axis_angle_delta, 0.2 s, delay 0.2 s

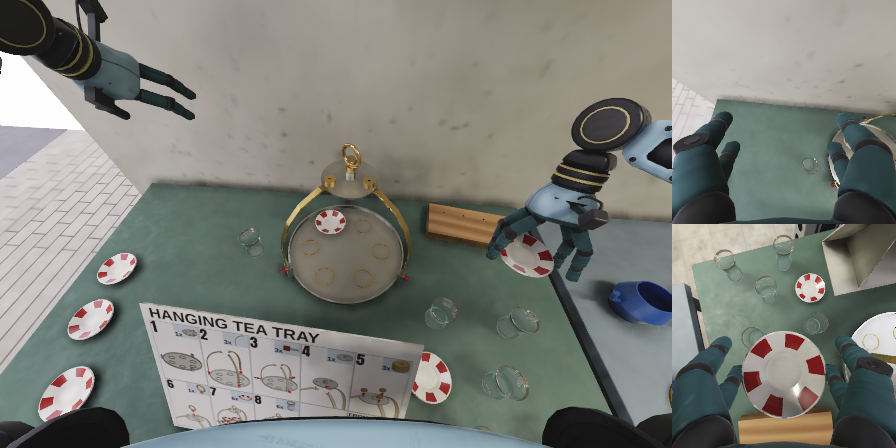R 353 -343 247, -40 14 -91, 34 94 0, 108, tips 19 -62 131, 19 62 131, -19 53 133, -19 -53 133. L 580 330 409, 64 1 -76, 0 -100 0, 108, tips 18 62 131, 19 -62 131, -19 -59 131, -19 59 132. Base. Head 0 52. Camera 128 -1 635, 61 0 -79, 0 -100 0

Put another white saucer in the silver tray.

right position: 0.0 0.0 0.0; rotation: -0.50 -0.83 -0.25 0.1; gripper: 10.8; thumb: 0.0 0.0 0.0; index: 0.0 0.0 0.0; middle: 0.0 -1.6 0.2; ring: 0.0 1.6 0.2
left position: 0.0 0.0 0.0; gripper: 10.8; index: 0.0 0.0 0.0; middle: 0.0 0.0 0.0; ring: 0.0 0.0 0.0
base: 0.3 -1.7 10.8
